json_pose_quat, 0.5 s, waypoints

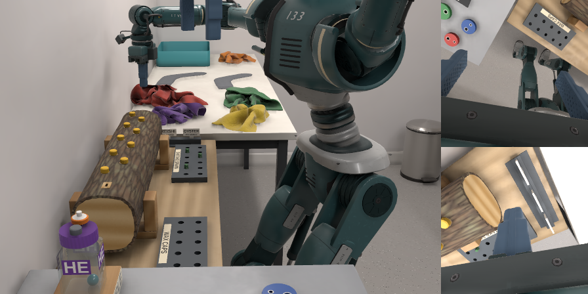R 381 -488 218, 1 0 -100, -54 -84 -1, 0. L 416 346 482, 0 0 -100, 6 -100 0, 110. Base. Camera 619 1108 571, -28 -90 -34, -95 30 0
{"right": {"position": [0.381, -0.488, 0.218], "rotation": [0.003, -0.960, 0.281, -0.005], "gripper": 0.000}, "left": {"position": [0.416, 0.346, 0.482], "rotation": [0.000, -1.000, -0.032, -0.002], "gripper": 0.110}, "base": [0.000, 0.000, 0.000]}

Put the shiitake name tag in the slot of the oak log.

{"right": {"position": [0.381, -0.487, 0.218]}, "left": {"position": [0.416, 0.347, 0.482]}, "base": [-0.007, -0.051, 0.030]}
